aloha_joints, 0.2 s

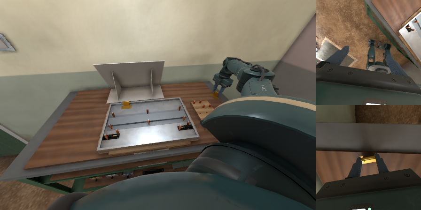R joints 69 76 -78 26 94 -80 55, 314 -779 51, 2 -5 -100, -96 28 -3, 40. L joints 150 55 -113 111 -50 105 -126, 333 249 372, 0 0 -100, 0 -100 0, 110. Torso joints 392. Base. Head -39 42. Camera 94 -53 487, 58 -47 -67, -63 -78 0
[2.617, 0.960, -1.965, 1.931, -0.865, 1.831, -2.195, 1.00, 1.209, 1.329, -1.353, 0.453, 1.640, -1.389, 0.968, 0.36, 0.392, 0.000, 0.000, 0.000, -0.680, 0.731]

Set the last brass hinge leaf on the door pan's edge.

[2.617, 0.960, -1.965, 1.931, -0.865, 1.831, -2.195, 1.00, 1.215, 1.332, -1.353, 0.459, 1.635, -1.393, 0.971, 0.27, 0.392, 0.000, 0.000, 0.000, -0.678, 0.729]
